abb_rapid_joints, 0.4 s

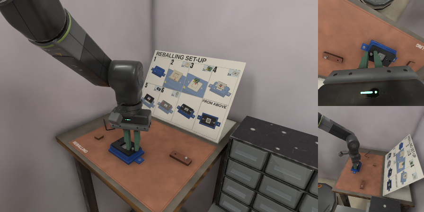R joints -45 41 87 0 52 -2, 459 305 46, 0 0 -100, -72 69 0, 16. Torso joints 395. Base. Camera 276 -117 402, 50 75 -44, 83 -55 0
MoveAbsJ [-44.7,40.9,87.0,0.1,52.2,-1.8], vmax, fine, tool0;
g_MoveTo 15.8;
Set_torso [394.5];
Set_base [0.0,0.0,0.0];

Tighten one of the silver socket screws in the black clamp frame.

MoveAbsJ [-44.7,40.9,86.9,-0.1,52.4,-53.2], vmax, fine, tool0;
Set_base [0.0,-0.1,0.0];
